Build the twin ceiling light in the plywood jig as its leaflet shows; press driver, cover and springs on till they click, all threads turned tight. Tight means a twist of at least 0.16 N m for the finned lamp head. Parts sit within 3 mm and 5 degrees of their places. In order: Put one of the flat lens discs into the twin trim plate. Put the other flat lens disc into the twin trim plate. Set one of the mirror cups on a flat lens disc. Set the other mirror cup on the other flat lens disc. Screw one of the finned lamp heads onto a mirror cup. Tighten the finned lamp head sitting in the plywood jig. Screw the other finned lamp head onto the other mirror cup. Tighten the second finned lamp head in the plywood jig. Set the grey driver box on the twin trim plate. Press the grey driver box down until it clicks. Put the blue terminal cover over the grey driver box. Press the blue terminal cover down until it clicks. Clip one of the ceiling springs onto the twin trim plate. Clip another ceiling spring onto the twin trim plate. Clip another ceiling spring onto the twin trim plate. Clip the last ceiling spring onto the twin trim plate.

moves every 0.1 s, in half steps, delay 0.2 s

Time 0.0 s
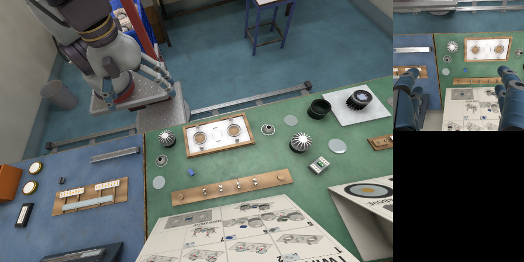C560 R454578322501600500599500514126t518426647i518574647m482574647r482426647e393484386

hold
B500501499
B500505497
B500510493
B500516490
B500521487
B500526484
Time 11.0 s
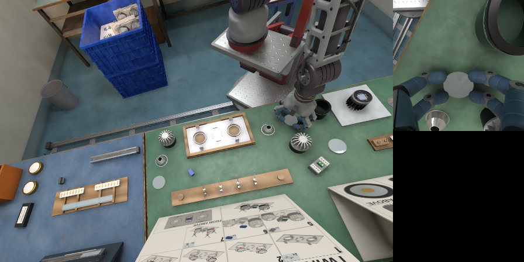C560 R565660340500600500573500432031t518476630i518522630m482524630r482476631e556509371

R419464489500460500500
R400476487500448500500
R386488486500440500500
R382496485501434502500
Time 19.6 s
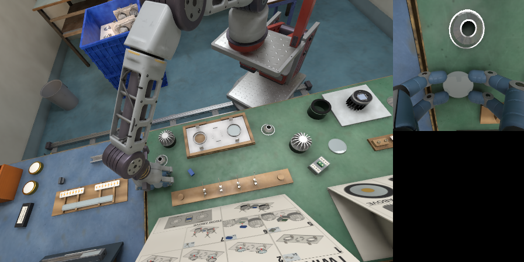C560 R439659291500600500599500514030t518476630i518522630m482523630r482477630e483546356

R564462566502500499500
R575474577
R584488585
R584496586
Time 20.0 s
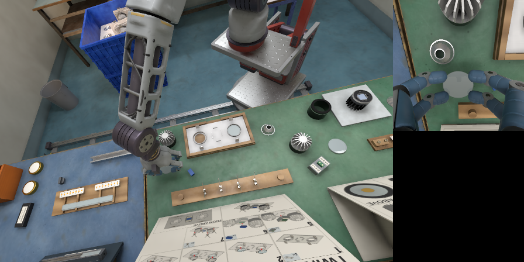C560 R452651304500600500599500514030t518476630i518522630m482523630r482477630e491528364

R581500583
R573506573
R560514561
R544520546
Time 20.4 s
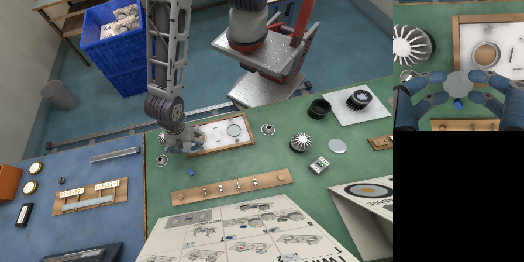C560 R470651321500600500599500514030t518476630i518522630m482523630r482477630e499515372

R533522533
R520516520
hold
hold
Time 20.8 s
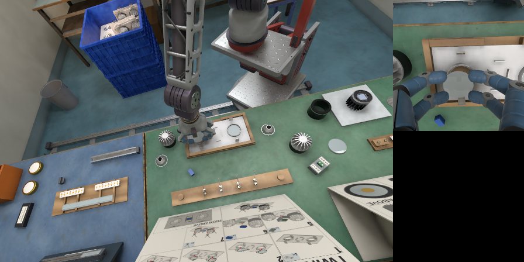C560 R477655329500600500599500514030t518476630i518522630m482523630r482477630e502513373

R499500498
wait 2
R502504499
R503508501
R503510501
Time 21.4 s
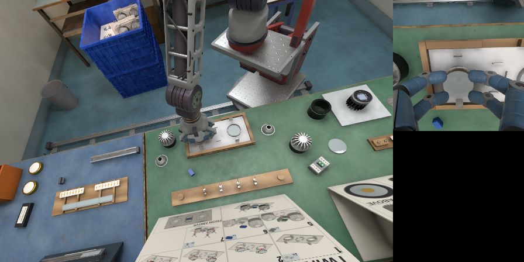C560 R477655329500600500599500514030t518476630i518522630m482523630r482477630e502514372

R500510500
R500510500
R500508500
hold
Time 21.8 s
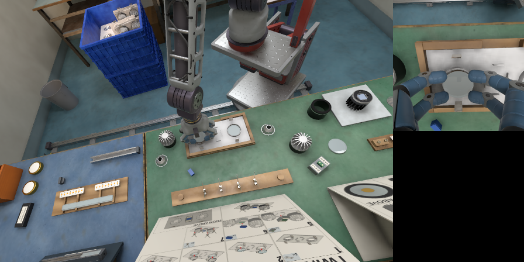C560 R478658329500600500599500514030t518476630i518522630m482523630r482477630e501515371

hold
Rt500501499i500497499m500497499r500504499
Rt500501500i500499500m500499500r500501500
Rt500499500i500501500m500501500r500499500
hold
Rt500498500i500501500m500501500r500499500
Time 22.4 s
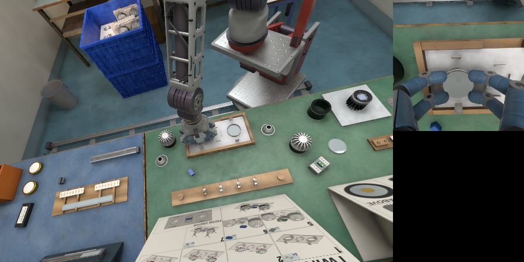C560 R478658329500600500599500514031t518476630i518522630m482523630r482476630e501515371

Rt500498500i500502500m500502500r500498500
Rt500496500i500504500m500504500r500496500
Rt500495500i500508500m500508500r500493500
Ri500509501m500508501r500492501
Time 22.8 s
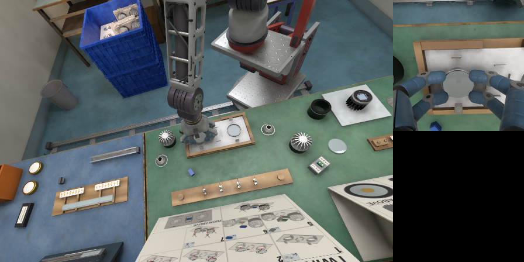C560 R478658329500600500599500514035t518473630i518524630m482525630r482475630e501515371

Rr500493501
Ri500502501m500502501r500497501
Ri500499500m500499500r500501500
R497498499
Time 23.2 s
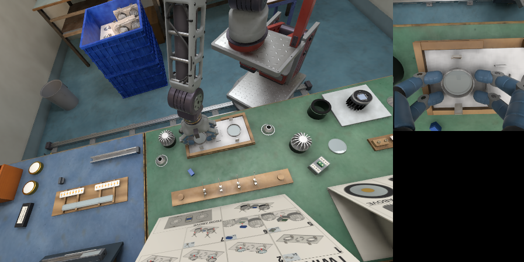C560 R478658329500600500599500514047t518469630i518532631m482532631r482467631e501515371

R492486496r500502500
R485472493
R469462484
R448458474
R425464463
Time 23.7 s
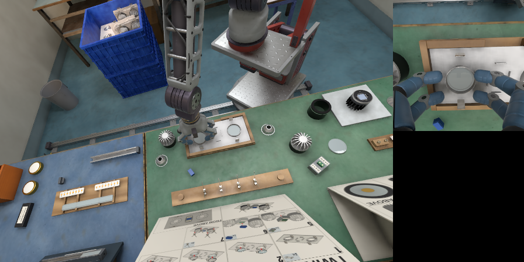C560 R475654328500600500599500514046t518469630i518531631m482531631r482469630e501513373

R410476458
R405492454
R406500453
R415512459
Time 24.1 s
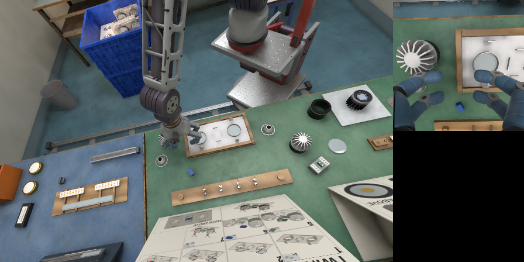C560 R459647320500600500599500514046t518469630i518531631m482531631r482469630e493518373

R430518466
R449522476
R464520483
R482514492
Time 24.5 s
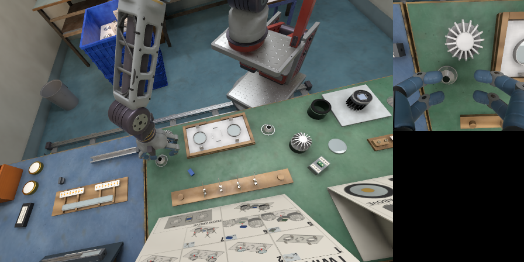C560 R442650312501600501599499514046t518469630i518531631m482531631r482469630e485528368

R494506496
hold
hold
R502516499
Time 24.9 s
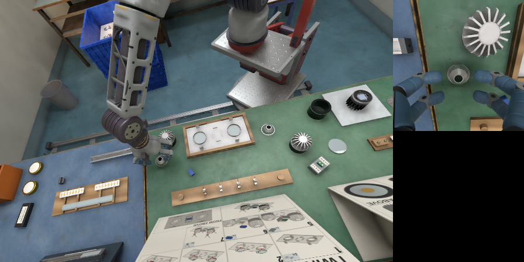C560 R438652310500600500599500514046t518469630i518531631m482531631r482469630e483531367

R502534499
R500542500
R500540500
R500532500
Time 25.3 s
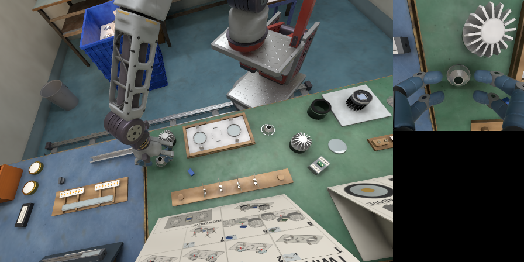C560 R438657310500600500599500514046t518469630i518531631m482531631r482469630e482534365

R500524500
hold
R500504500
hold
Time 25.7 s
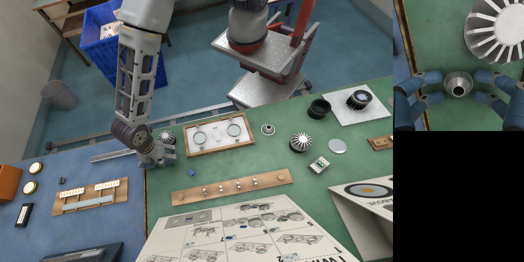C560 R438663310500600500599500514046t518469630i518531630m482531630r482469630e481537364

hold
R500502500t500505500i500497500m500497500r500503500
Rt500506500i500495500m500495500r500505500
hold
R500500500t500503500i500495500m500495500r500505500
Ri500495500m500495500r500504500
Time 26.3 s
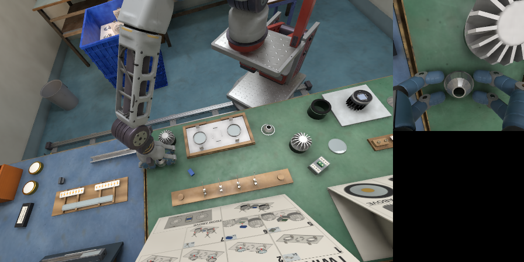C560 R438663310500600500599500514038t518474630i518528630m482528630r482472630e481537364

Rt500502500i500495500m500495500r500504500
Ri500495500m500496500r500504500
Rt500498500i500495500m500501500r500500501
Ri500495500m500501500
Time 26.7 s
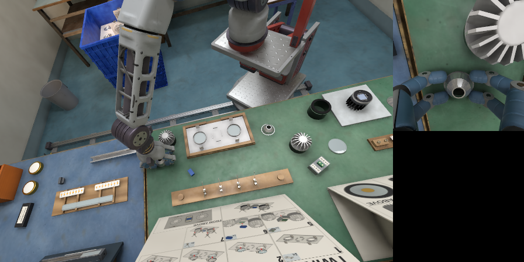C560 R438663310500600500599500514031t518476630i518523631m482523630r482476630e481537364

Ri500495500
Ri500494499
R500502500i500494499
Ri500494499
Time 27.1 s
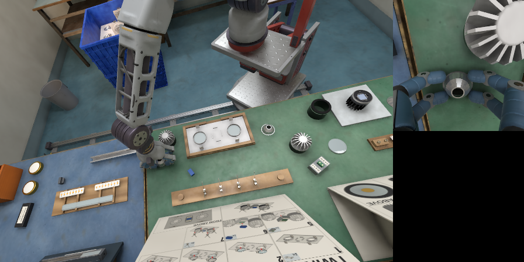C560 R438663310500600500599500514031t518474630i518521632m482524630r482475631e481537364

Ri500494499
Ri500493499
hold
hold
Ri500493498r500501499
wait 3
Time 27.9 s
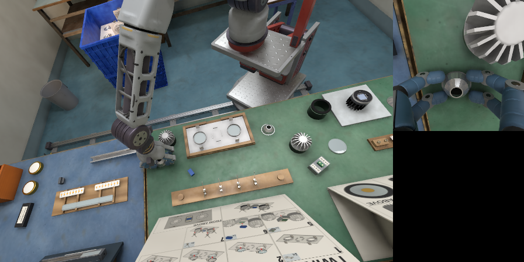C560 R438663310500600500599500514030t518473631i518519632m482524630r482474631e481537364

Rt500501500i500493499r500501500
hold
Rt500503500i500497498m500499500r500502499
Rt500506498i500494496m500495498r500506497
Rt500507498i500493496m500494498r500507497
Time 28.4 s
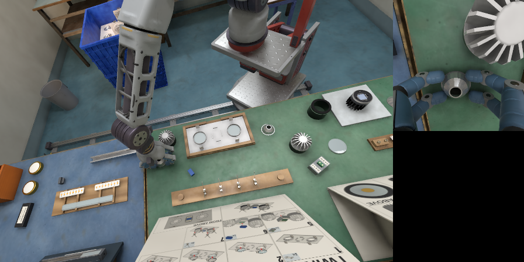C560 R438663310500600500599500514030t518472631i518518632m482523630r482473631e481537364

R500494500
R503478501i500492497
R508458504
R513444506
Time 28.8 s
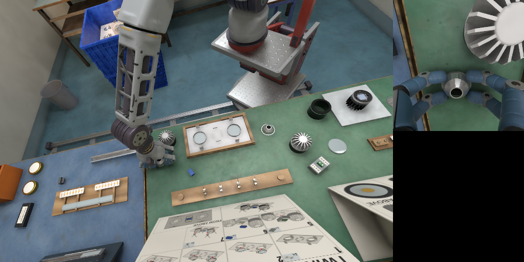C560 R438661310500600500599500514028t519475631i518519631m482521630r482474630e481535365

R526444512
R544456522
R565472532
R585486541
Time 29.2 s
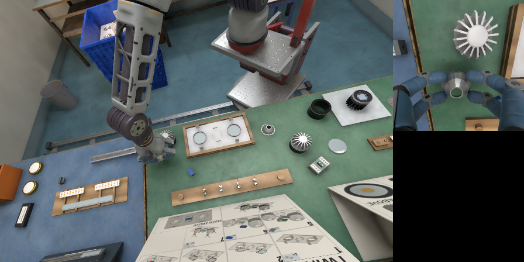C560 R444650313500600500599500514028t519475631i518519632m482522630r482474630e487526369

R596498548
R597506550
R588514545
R572522535
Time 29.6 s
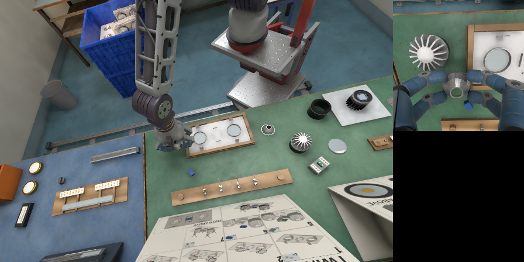C560 R464649322500600500599500514027t519475631i518519632m482521630r482474630e497515373

R554528527
R538526518
R523518511
hold
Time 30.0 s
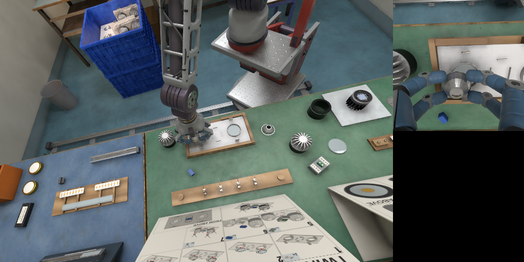C560 R476654328500600500599500514027t519475631i518519632m482521630r482474630e502513373

hold
hold
hold
R503504503
R506508504
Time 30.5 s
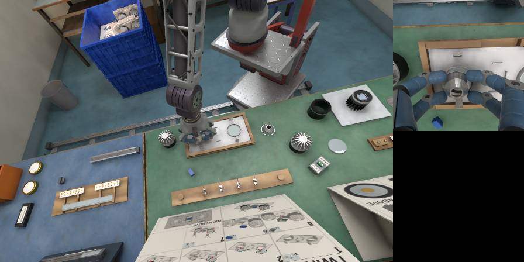C560 R477655329500600500599500514027t519475631i518519632m482521630r482474630e502513373

R503510503
R501510502
R500510500
R500508500
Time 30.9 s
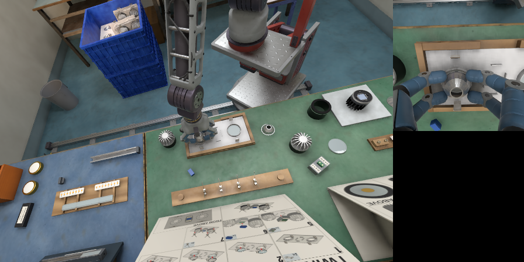C560 R478657330500600500599500514027t519475631i518519632m482521630r482474630e502514372

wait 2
Rt500502499i500496498m500498499r500503499
R497502499t500501500i500499500m500499500r500501500
R496502499t500499500i500501500m500501500r500499500
R496500499
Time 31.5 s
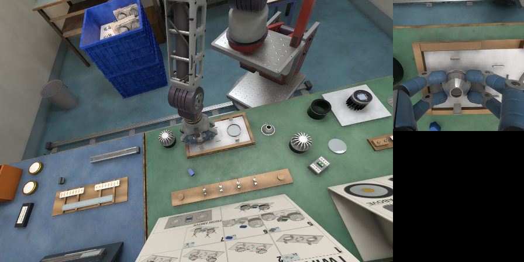C560 R478658330500600500599500514027t519475631i518519631m482521630r482474631e501515371

R500486500t500498500i500502500m500502500r500498500
R504468501t500498500i500502500m500502500r500498500
R513460500498498501500t500495500i500506500m500506500r500495500
R523466500500494500500t500495500i500509500m500507500r500494502
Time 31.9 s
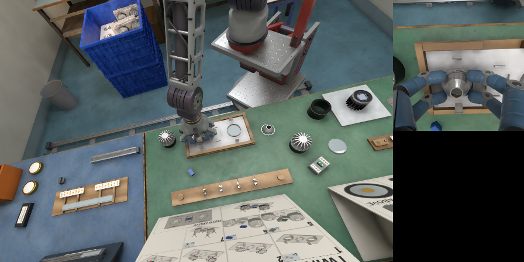C560 R478656330500600500599500514030t519474631i518520631m482523630r482473631e502513373

R548478504500484500500i500509500r500496501
R573488503500472500500t500499500r500499500
R598494505500456500500i500503499r500502499
R613498506500442500500
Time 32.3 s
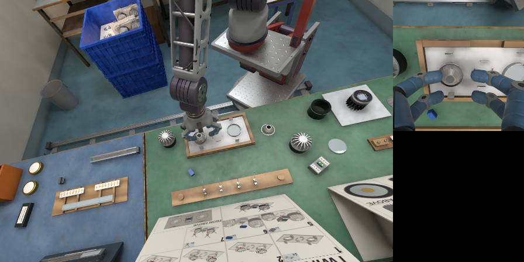C560 R486650330500600500598500522044t519469631i518529631m482529630r482468632e509508376

R624500506500432500500
R626500508501428497500
R624500508501430497500
R620500508499436498500
